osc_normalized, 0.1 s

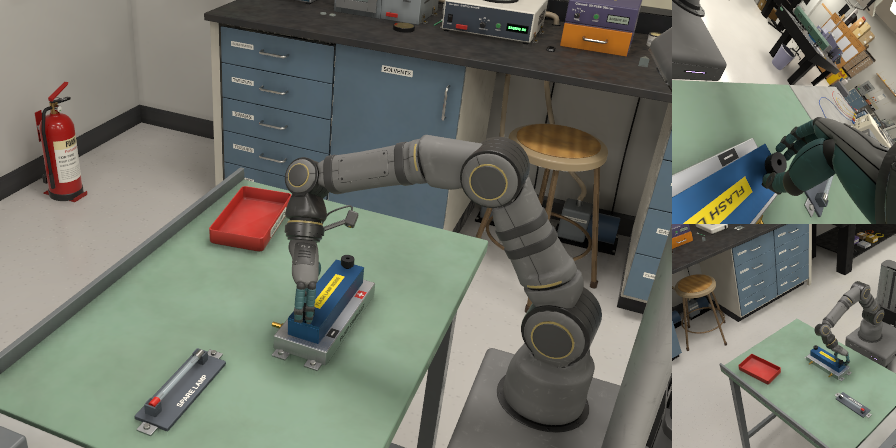R 456 84 86, 0 0 -100, -34 94 0, 31, tips 13 17 105, 19 61 106, 3 60 105. Base. Camera 43 1015 842, 32 -80 -50, -92 -40 5

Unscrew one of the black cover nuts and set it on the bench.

[0.000, -0.003, 0.001, -0.003, 0.000, -0.359, 0.22, -0.002, 0.002, -0.006, 0.000, 0.000, 0.000, 0.000, 0.000, 0.000, 0.000, 0.000, 0.000]
